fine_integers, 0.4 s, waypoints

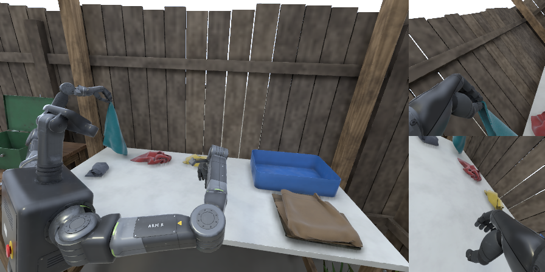R 594 -216 113, 0 0 -100, 51 86 0, 58, tips 15 10 124, 21 83 125, 4 83 125, -13 83 122, -28 86 109. L 539 522 415, 65 -13 -75, -74 14 -66, 0, tips 12 -38 124, 21 -50 126, 3 -51 126, -12 -47 121, -27 -49 110. Base. Camera -19 -688 641, 74 58 -35, 63 -78 4
59384,-21556,11314,8363,30263,-29,5801,1505,1029,12393,2100,8321,12524,422,8341,12532,-1252,8313,12157,-2753,8581,10880,53855,52223,41468,-16432,19892,-7565,0,1236,-3785,12392,2065,-5038,12560,325,-5079,12563,-1233,-4700,12138,-2715,-4896,10955,0,0,0

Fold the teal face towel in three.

59381,-21553,11320,8361,30258,-16,5813,1526,1009,12394,2105,8329,12526,420,8301,12498,-1234,8245,12150,-2744,8588,10877,53215,51291,43725,-16021,19716,-7981,15,1836,-6557,11158,1921,-3249,11793,435,-4254,12112,-1233,-4693,12138,-2706,-4893,10955,-29,5,1
